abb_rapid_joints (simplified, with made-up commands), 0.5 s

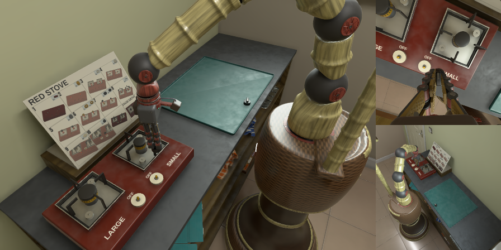R joints -30 13 27 87 -1 53 20, 537 295 210, 0 -1 -100, 19 -98 1, 11. Torso joints 257. Base. Camera 245 816 816, 24 -70 -67, -95 -31 -2
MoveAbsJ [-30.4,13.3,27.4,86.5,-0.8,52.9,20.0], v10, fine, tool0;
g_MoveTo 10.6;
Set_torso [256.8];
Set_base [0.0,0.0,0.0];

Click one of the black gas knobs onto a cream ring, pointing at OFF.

MoveAbsJ [-38.8,26.1,25.2,74.5,0.1,54.1,46.4], v300, fine, tool0;
g_MoveTo 0.0;
Set_base [0.0,-0.1,0.0];
